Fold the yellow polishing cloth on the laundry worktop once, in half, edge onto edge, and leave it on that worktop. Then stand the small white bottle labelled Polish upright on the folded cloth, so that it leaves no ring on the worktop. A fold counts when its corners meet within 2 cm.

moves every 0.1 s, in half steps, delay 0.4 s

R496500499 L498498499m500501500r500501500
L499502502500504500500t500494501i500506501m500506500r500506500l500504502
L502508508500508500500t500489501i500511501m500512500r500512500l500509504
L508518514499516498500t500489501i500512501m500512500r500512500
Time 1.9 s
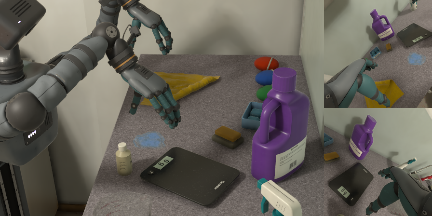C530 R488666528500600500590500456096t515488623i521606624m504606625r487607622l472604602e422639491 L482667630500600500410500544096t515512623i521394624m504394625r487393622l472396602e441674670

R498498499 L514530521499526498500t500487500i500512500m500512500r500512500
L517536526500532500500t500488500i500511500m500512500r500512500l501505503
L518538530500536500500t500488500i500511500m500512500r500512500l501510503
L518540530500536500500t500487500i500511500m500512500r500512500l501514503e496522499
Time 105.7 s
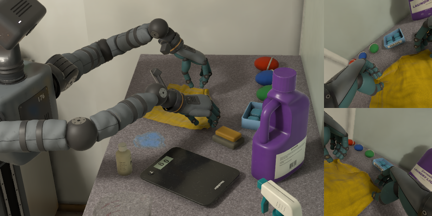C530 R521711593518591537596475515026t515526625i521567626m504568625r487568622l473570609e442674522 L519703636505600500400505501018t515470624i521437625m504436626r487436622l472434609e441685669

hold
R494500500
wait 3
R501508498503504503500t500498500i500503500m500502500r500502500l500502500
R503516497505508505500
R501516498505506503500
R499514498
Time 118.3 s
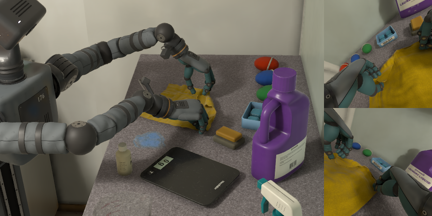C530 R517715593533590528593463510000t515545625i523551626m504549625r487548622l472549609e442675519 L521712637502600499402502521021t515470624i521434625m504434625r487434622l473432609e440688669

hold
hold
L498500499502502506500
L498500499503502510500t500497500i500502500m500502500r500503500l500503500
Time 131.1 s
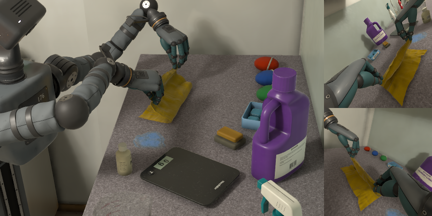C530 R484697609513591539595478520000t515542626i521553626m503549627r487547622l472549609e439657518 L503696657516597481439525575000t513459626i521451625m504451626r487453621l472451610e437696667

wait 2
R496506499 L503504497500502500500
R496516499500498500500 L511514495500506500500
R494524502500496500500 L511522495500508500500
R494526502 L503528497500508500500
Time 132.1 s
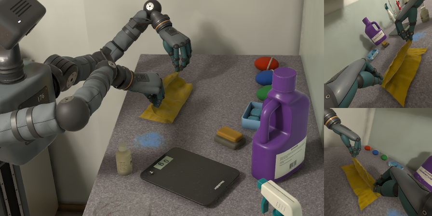C530 R484701610512591539595478522000t515542626i521553626m503549627r487547622l472549609e440659518 L505699657514597480442524578000t513459626i522451625m504451626r487453621l472451610e438696667

hold
L498498499
R495500497 L498500499499502498500
R494506500 L492504502
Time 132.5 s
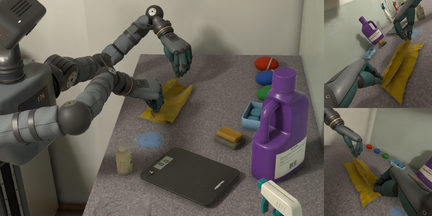C530 R483704610512591540595478523000t515542626i521554626m503549627r487547622l472549609e440660518 L505704657514597481444524580000t513459626i522451625m504451626r487453621l472451610e437697667

R490512501 L486510504500504500500
R485518504i499491497e505528503 L481516507500506500500
R483522505e507542502 L476522511500506500500
R483520505499498498500 L474524511500506500500e481504505
R480518503499496498500 L473524509500506500500e475500509
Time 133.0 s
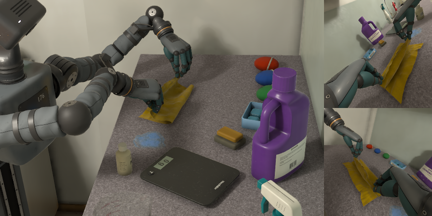C530 R483705610512591539595478523000t515542626i521554627m503549627r487547622l472549609e440661519 L504704658514597480445524580000t513459626i522451625m504451626r487453621l472451610e437698667

R480516503t500514496i499490497 L472522512500506500500e475498509
R483512505498500501500t501515495e502520508 L472518512500506500500e475494509
R485510504t501517494i499489496m501494497e503526510 L477514508e479496506
R488506501t501518494i499488496e502522506 L483510507e486498504
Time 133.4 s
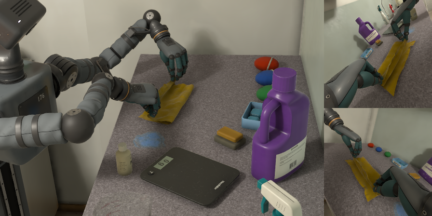C530 R480710612512591539594477524000t515542626i521553627m503549627r487547622l472549609e441667519 L500709660513597479449524582000t513459626i522451625m504451627r487453621l472451610e432700667

Rt501520493i498488496 L488506503
R496500499
hold
Ri499487495
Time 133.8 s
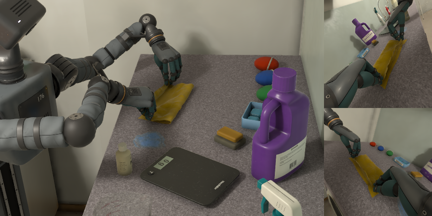C530 R476713613511592539594478525000t516542626i522553626m503549627r487547622l472549609e442672520 L495713662512597479451524584000t513459626i522451625m504451627r487453621l472451610e427700669

Rt501519493 Lt504479493
R497498497t500511496i499492497m501499498r500504500l499504500 L498496501t503487496i499504498m500501498r500496501l500496500
R495496497t499497499i499503500m501508499r500511501l499510501 Lt503501499i500493501m500491500r500492500l499492500
R493494498t499487499i499511500m501511498r500515501l500516500 L494496502t502511499i500487501m500488500r500482502l499484501
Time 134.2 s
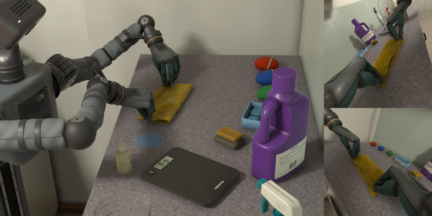C530 R476713613511592539594478525000t515543626i521554627m503549627r487547622l472549609e442672520 L494714662512597479451524584000t513459626i522451625m504451627r487453621l472451610e427700669

R491494498t499484499i499510498m501512498r500510500l501511500 L493494504t503513499i500484501m500488499r500486501l500489500e497490505
R489494499t499486499i499509498m500511500r500508499l501506499 L491494505t502513498i499486498m500491499r500491500e494486508
R487494499t500494500i500503499m500506501r500505499l500504500 L493494504t501506499i500493499m500495499l501495499e495488505
R489496499t500499500 L492496502t500501500i500499500m500498500r500499499e499494502
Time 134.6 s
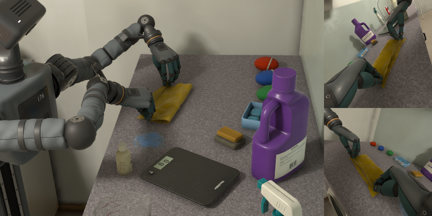C530 R476713613511592538594478525000t516543625i522557627m504553626r487553622l471555610e442672520 L494714663512597479451524584000t512460626i521449626m504446626r487448621l472446609e427700669

R491494498i500499500 L492494502i500501500e501494502
R489486499i500499500 L491486505
R487476499 L491474505
R489464499 L493460504
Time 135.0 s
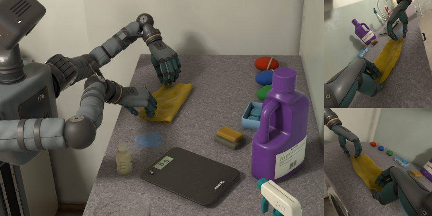C530 R474712613511592539594478525022t515528624i521566625m504565625r487564621l472565609e442671520 L493713664512597479451524584022t515472624i521434625m504435625r487436622l472435609e425698670

R493454498e497464503 L494450502
R496458499e495458503 L498454499
R498468499e495466505 L497464497
R499482498 L497480497
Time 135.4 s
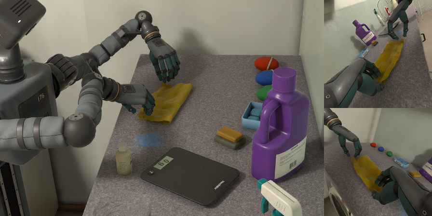C530 R472708613511592539594478525020t515529624i521565625m504565625r487565621l472567610e441668519 L491709665512597479451524584021t515471625i521435625m504435625r487435622l472433609e426696670

hold
L498500499
hold
R495498497499500498500
